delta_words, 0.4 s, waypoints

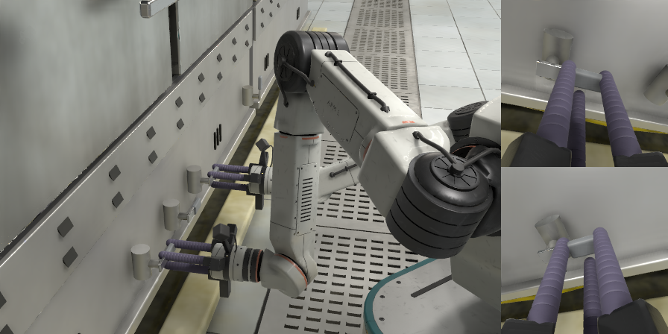R -88 687 1334, -98 0 21, 18 -49 85, 34. L -161 687 993, -98 0 21, 18 -49 85, 34. Camera 915, 0 45 90, 100 0 0

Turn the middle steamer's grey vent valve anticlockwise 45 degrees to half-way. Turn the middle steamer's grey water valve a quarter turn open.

R left 1 up 6 tipaway 6 tipright 1 close 33 L left 1 up 10 tipaway 12 tipright 3 close 34
